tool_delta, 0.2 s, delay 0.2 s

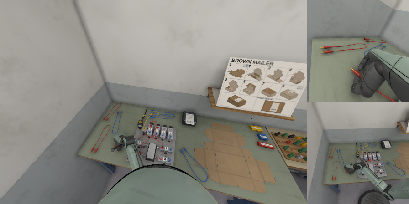R -300 895 366, -29 94 -17, -49 0 87, 13, tips 22 33 128, 23 79 130, 8 52 90, -13 48 80. Base. Head 7 46. Camera 893, 0 72 70, 100 0 0

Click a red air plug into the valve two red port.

R500500501500500500492t500504500i501492500m500500500r500500500 B500500500
